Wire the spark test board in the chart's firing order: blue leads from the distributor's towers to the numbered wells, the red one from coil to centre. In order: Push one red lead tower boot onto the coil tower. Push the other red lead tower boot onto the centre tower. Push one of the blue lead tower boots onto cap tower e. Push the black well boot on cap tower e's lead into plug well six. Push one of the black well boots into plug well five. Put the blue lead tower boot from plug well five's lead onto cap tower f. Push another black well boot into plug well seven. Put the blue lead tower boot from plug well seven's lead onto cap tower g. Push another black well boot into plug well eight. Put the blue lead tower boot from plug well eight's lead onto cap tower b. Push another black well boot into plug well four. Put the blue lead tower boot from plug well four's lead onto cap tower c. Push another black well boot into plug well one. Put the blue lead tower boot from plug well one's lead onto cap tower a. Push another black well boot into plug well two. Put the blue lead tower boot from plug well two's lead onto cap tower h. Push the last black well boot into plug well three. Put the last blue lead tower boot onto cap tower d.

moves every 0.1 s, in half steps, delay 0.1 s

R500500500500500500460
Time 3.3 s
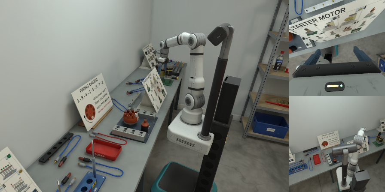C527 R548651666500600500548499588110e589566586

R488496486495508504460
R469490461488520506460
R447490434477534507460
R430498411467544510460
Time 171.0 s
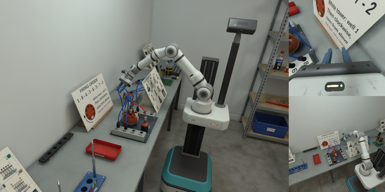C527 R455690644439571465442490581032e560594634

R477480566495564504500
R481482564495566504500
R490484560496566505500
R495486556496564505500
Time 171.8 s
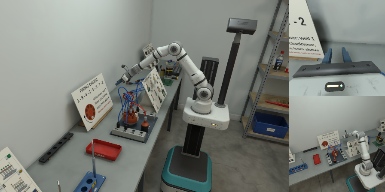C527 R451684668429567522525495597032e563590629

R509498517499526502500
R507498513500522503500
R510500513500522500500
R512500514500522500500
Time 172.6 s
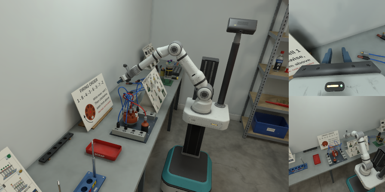C527 R457684676443566548563498578032e562590625

R562504527497572500500
R566504523499572502500
R570506521499574502500
R572508517498574503500
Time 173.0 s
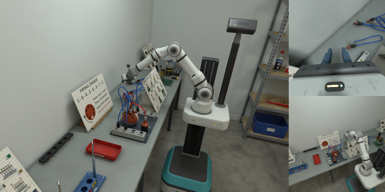C527 R470684681472567569593500538032e559592622

R571508516498572503500
R571510516498572503500
R566512515498572503500
R563514516496572505500
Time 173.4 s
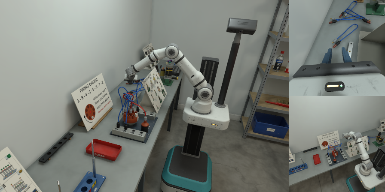C527 R484686684507568573599503488032e555596623

R559516515496572505500
R555516514496570505500
R547516514496566505500
R540514510496560505500
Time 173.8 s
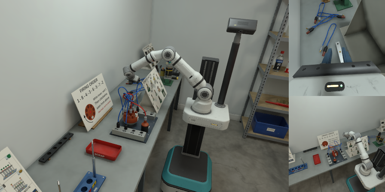C527 R496689687538571559581505441032e550603629

R533510510498550503500
R523502513499538502500
R517494513497526500500
hold
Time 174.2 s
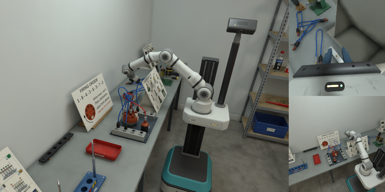C527 R502691689553573543558506418032e549607635

R503498502500504500500
hold
hold
B501500500
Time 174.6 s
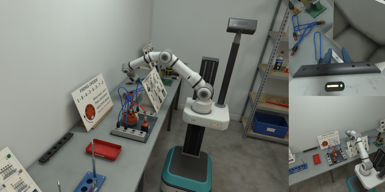C527 R503690690555573541554506416032e549608635

B508500500
B520500500
B533500500
B542500500
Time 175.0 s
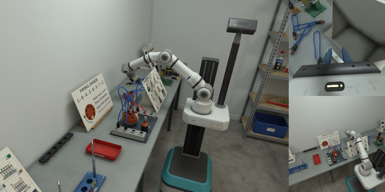C527 R501691685555573541555505416032e547608628

B548500500
B551500500
B549500500
B541500500
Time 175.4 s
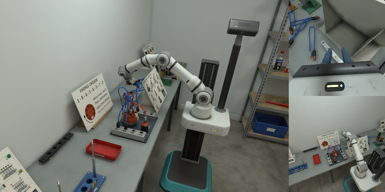C527 R496690666555573541555506416032e541608610

B530500500
B518500500
hold
R500500503
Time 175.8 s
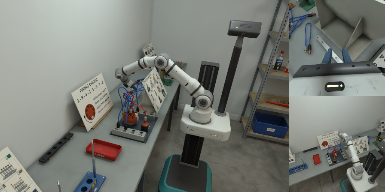C527 R492690656555573541555506416032e538608601

hold
hold
hold
hold
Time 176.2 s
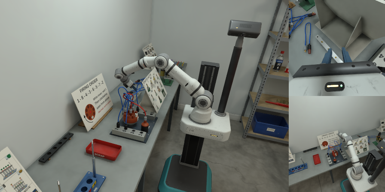C527 R492690656555573541555506416032e538608601

R477492485500504507500
R450486467501508516500
R419496451502508524500
R402514443501504531500
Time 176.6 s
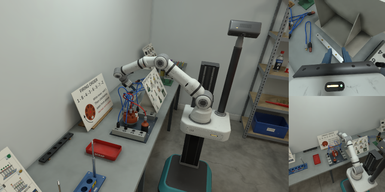C527 R486689652551576539551510415032e536610599

R393530436500494533500
R392534430500486530500
R399538425499480524500
R406542418499480522500
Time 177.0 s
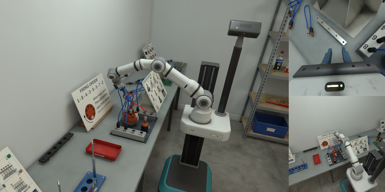C527 R465694639532585541552521417032e530616592

R432550408498484509500
R458554400498490496500
R495556398499500479500
R527550405501508468500
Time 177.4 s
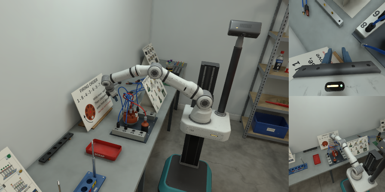C527 R452704620526587543559521422032e524626582

R547540418502512464500
R550530435502512464500
R546524457502512471500
R537522475503508480500
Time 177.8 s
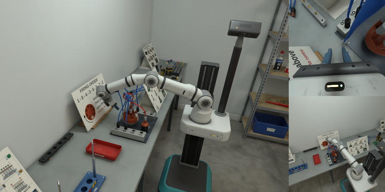C527 R461712605549577541557508418032e519637576

R522512491
hold
hold
hold
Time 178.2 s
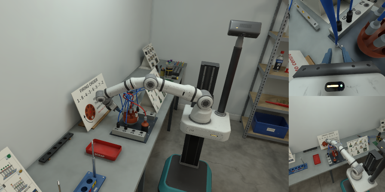C527 R465714603555573541555506417032e519638575

R516518512501500498500
R529536525502500497500
R534542528
R526534522
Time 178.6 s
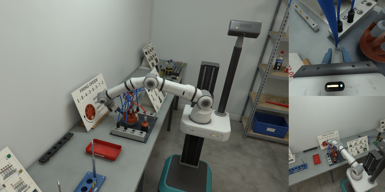C527 R469720606556572542555506417032e520637577

R517522513
R511514508
hold
R502502501
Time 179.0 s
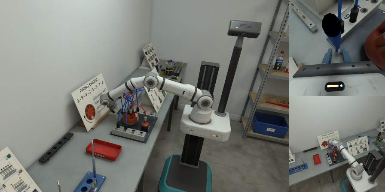C527 R472724608556572542555506417032e520636578

hold
R500500500500500500468
hold
hold
hold
